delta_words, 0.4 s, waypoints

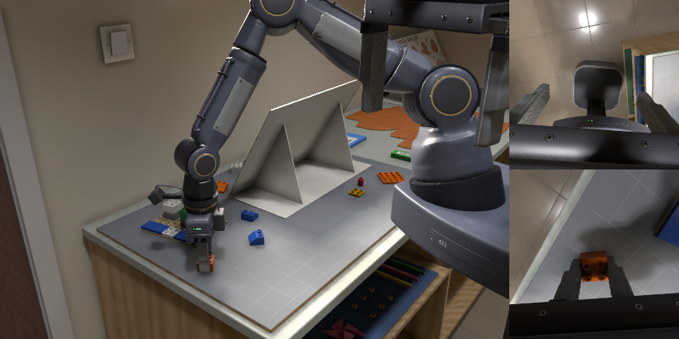R -115 551 824, 0 100 0, 3 0 100, 30. L 144 123 403, 0 100 0, -56 0 83, 110. Base. Camera 577, -1 39 92, 100 3 0

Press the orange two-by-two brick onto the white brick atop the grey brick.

R left 14 up 46 away 29 cw 4 close 30 L right 0 tipaway 0 B500500500
